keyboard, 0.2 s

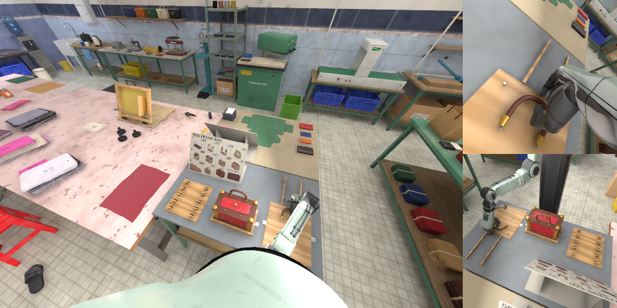R 371 924 414, -8 97 -22, 36 24 90, 13, tips 22 33 129, 23 79 131, 8 52 89, -13 49 80. Base. Head 23 46. Camera 940, 0 72 70, 100 0 0

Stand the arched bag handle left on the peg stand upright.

> a1 s1 k5 q1 j2
